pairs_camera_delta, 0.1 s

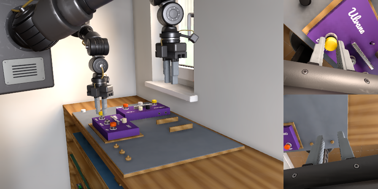R 97 -48 970, 4 98 20, 51 16 -85, 28. L -180 76 1314, 4 98 21, 88 7 -47, 24. Base. Camera 420, -4 -98 -21

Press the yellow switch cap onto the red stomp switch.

R: position x=+0 y=+0 z=+0 | L: position x=+1 y=+7 z=+1 rotation rx=+0.0 ry=+0.0 rz=-0.1 grip=-23 | base forward=+0 left=+0 turn_left=+0.0
